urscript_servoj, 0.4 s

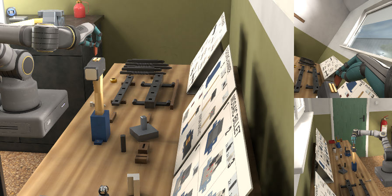R joints -78 -53 -95 81 25 89 -72, 390 -161 1093, 12 68 -73, 50 59 63, 0, tips 13 40 103, 21 38 104, 3 46 105. Torso joints 456. Camera 727 -1342 1396, -14 92 -36, 99 14 -2
servoj([-1.3607, -0.9314, -1.6578, 1.4112, 0.4424, 1.5486, -1.2597])
rq_move(255)
set_thumb([0.013, 0.040, 0.103])
set_index([0.021, 0.038, 0.104])
set_middle([0.003, 0.046, 0.105])
set_torso([0.456])

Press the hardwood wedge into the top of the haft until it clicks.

servoj([-1.3627, -0.9460, -1.6645, 1.4269, 0.4376, 1.5440, -1.2730])
set_thumb([0.015, 0.053, 0.096])
set_index([0.017, 0.031, 0.101])
set_middle([0.004, 0.038, 0.101])
